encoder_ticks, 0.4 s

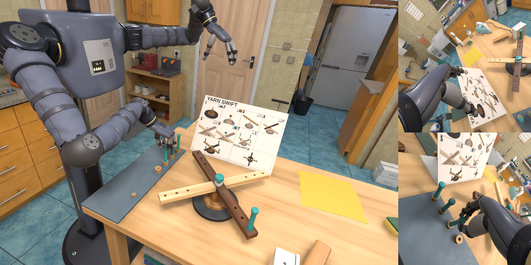R joints 49 15 -98 116 11 -82 75, 340 82 111, 0 0 -100, 87 50 0, 14, tips 15 31 124, 24 61 125, 6 59 125, -10 40 64, -21 39 57. L joints 89 63 -57 122 76 -97 53, 477 263 479, 0 0 -100, -100 0 0, 96, tips 15 12 123, 21 -106 124, 4 -106 125, -13 -107 122, -28 -104 102. Torso joints 883. Base. Camera 752 -606 648, -31 81 -50, 91 40 8
2610,2216,937,3373,2175,1115,2904,14,15,31,124,24,61,125,6,59,125,-10,40,64,-21,39,57,3066,2770,1397,3439,2910,944,2654,96,15,12,123,21,-106,124,4,-106,125,-13,-107,122,-28,-104,102,883,0,0,2048

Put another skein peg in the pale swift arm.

2612,2216,940,3380,2178,1109,2903,0,16,45,120,23,54,123,6,54,123,-10,40,60,-21,40,55,3066,2770,1397,3439,2910,944,2654,96,15,12,123,21,-106,124,4,-106,125,-13,-107,122,-28,-104,102,883,0,0,2048
